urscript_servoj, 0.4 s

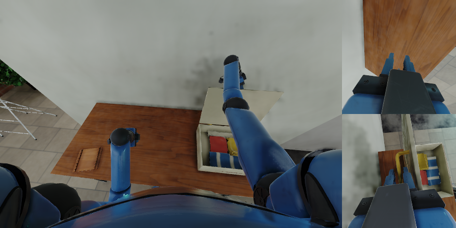R joints 14 63 41 -39 -105 71, 670 -500 423, -21 -57 -80, -98 13 17, 25. L joints -4 -10 141 -2 -107 -87, 410 198 307, 41 0 -91, -91 0 -41, 30. Torso joints 830. Base. Camera 104 -3 948, 60 -2 -80, -4 -100 0
servoj([0.2430, 1.0993, 0.7072, -0.6720, -1.8288, 1.2325]) # right
rq_move(187) # right
servoj([-0.0754, -0.1690, 2.4546, -0.0348, -1.8691, -1.5124]) # left
rq_move(175) # left
set_torso([0.830])
set_base([0.000, 0.000, 0.0000])

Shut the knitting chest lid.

servoj([0.2433, 1.1015, 0.7011, -0.6713, -1.8258, 1.2346]) # right
rq_move(220) # right
set_base([0.000, 0.000, 0.0002])
